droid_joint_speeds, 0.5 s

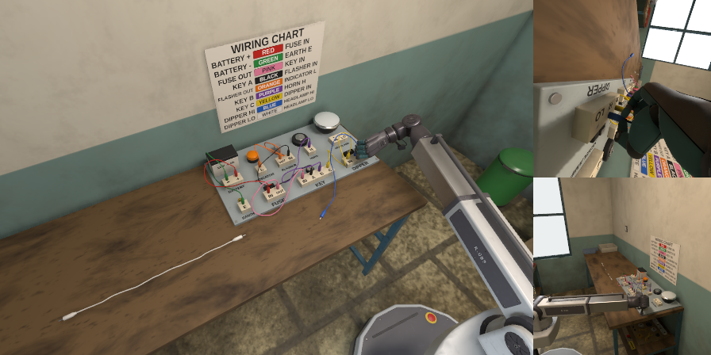R joints 15 94 226 65 -93 -157, 797 -2 61, 69 48 -54, -57 82 0, 0, tips 15 38 104, 20 55 102, 7 32 71, -8 29 64, -17 31 57. Torso joints 437. Base. Camera 187 615 841, 61 -23 -76, -38 -92 -3

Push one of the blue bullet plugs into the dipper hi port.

[0.00, 0.03, 0.002, -0.04, -0.03, 0.07, 1.00, -0.003, -0.019, 0.014, -0.004, 0.017, 0.015, 0.000, 0.000, 0.000, 0.000, 0.000, 0.000, 0.000, 0.000, 0.000, 0.001, 0.000, 0.000, 0.000]
